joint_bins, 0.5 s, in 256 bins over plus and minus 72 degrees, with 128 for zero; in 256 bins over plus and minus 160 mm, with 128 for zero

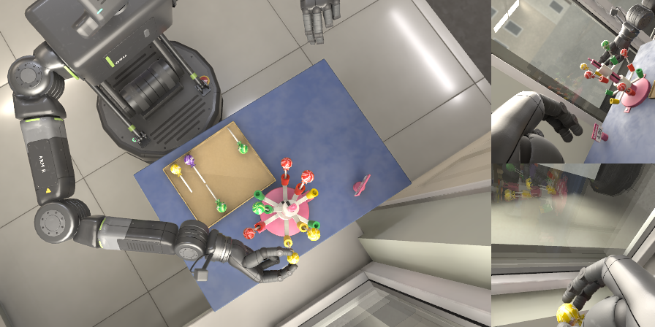R joints 94 34 -78 78 -137 18 -17, 773 -61 951, 45 87 20, 78 -28 -56, 20, tips 15 29 124, 23 64 125, 6 64 125, -10 43 56, -22 41 51. L joints 152 89 -94 121 108 -63 -8, 445 308 1061, 48 -9 -87, -62 66 -41, 33, tips 15 -23 124, 24 -71 126, 6 -71 125, -10 -40 66, -21 -39 60. Torso joints 128. Camera 667 -87 1899, -13 10 -99, 67 74 -1

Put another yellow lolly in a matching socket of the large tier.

124 128 131 130 123 129 129 14 128 128 128 128 128 128 128 128 128 128 128 128 128 128 128 128 128 128 128 128 128 128 89 128 128 128 128 128 128 128 128 128 128 128 128 128 128 128 128
